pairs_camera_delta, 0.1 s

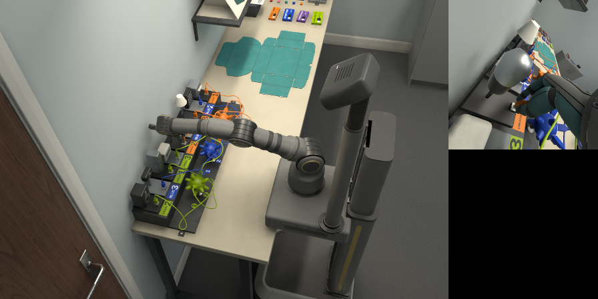R -174 -47 1844, -1 63 77, 52 -66 54, 0, tips 7 30 104, 15 48 106, 6 38 53. Base. Camera 1491, -7 -64 -77

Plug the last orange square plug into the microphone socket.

position x=-1 y=+1 z=+2 rotation rx=-0.5 ry=-1.1 rz=+0.3 grip=-1 thumb thumb_x=+7 thumb_y=+12 thumb_z=-3 index index_x=+0 index_y=-11 index_z=-4 middle middle_x=+0 middle_y=+0 middle_z=+0 | base forward=+0 left=+0 turn_left=+0.0
